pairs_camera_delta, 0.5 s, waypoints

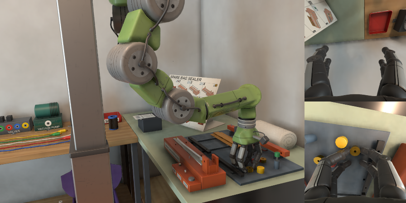R 337 231 929, 5 98 21, -89 14 -43, 22, tips 18 -19 147, 18 19 147, -18 18 147, -18 -19 147. L -138 -211 1637, 3 89 46, -99 10 -13, 126, tips 18 74 147, 18 -74 147, -18 -74 147, -18 74 147. Base. Camera 472, -6 -97 -22

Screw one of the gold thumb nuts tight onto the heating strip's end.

R: position x=-3 y=-16 z=-1 rotation rx=+0.6 ry=+0.3 rz=-0.2 grip=-17 thumb thumb_x=+0 thumb_y=+7 thumb_z=-2 index index_x=+0 index_y=-11 index_z=-3 middle middle_x=+0 middle_y=-9 middle_z=-3 ring ring_x=+0 ring_y=+9 ring_z=-3 | L: position x=+0 y=+0 z=+0
